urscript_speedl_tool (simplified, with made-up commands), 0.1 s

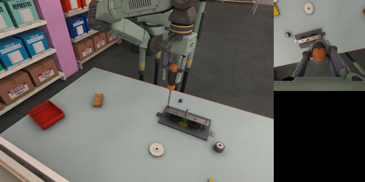R 122 303 461, -1 100 -1, -74 0 67, 30. Base. Camera 520, 0 63 78, 100 0 0

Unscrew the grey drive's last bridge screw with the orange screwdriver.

speedl(in_tool([0.001, 0.004, 0.030, 0.01, 0.00, 0.10]), a=5)
rq_move(255)
set_base([0.000, 0.000, 0.00])
